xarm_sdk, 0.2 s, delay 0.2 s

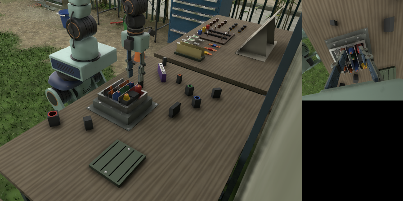R 373 -57 151, 1 0 -100, 100 -7 1, 45. Base. Camera 852 -767 660, -39 70 -60, 85 52 5
arm.set_servo_cartesian([373.0, -57.2, 151.5, 179.5, 0.0, 86.1])
arm.set_gripper_position(276)
base.move(0.0, 0.0, 0.0)

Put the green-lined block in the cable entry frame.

arm.set_servo_cartesian([429.4, 7.5, 156.4, 179.6, 0.1, 79.8])
base.move(0.1, 0.0, 0.0)
